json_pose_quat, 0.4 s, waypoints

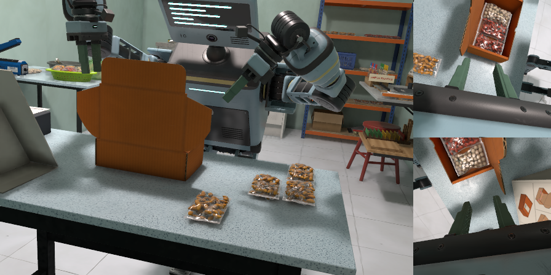R 652 -220 256, -2 11 -99, 99 -11 -3, 39. L 644 161 230, 4 -61 -79, -99 -11 4, 42. Base. Camera 1616 370 382, -93 -25 -26, -28 96 8
{"right": {"position": [0.652, -0.220, 0.256], "rotation": [0.048, -0.744, -0.666, -0.029], "gripper": 0.039}, "left": {"position": [0.644, 0.161, 0.230], "rotation": [0.229, 0.712, -0.625, 0.226], "gripper": 0.042}, "base": [0.000, 0.000, 0.000]}

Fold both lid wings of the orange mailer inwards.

{"right": {"position": [0.692, -0.217, 0.240], "rotation": [0.048, -0.706, -0.706, -0.027], "gripper": 0.040}, "left": {"position": [0.687, 0.149, 0.217], "rotation": [0.238, 0.677, -0.660, 0.222], "gripper": 0.038}}
